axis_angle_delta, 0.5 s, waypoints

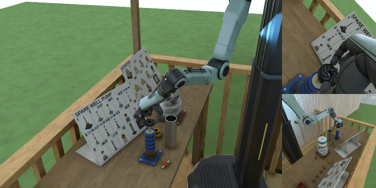R 539 378 220, 0 0 -100, 100 -2 0, 29, tips 21 23 131, 22 87 131, 8 54 76, -13 52 68. Base. Camera 474 1443 994, 8 -86 -50, -100 -7 -4

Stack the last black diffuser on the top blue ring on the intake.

position: 0.1 -0.1 -1.0; gripper: 1.4; thumb: 0.0 0.8 -0.2; index: 0.1 -0.8 -0.2; middle: 0.0 -0.1 0.1; ring: 0.0 0.0 0.0
base: 0.0 0.0 0.0
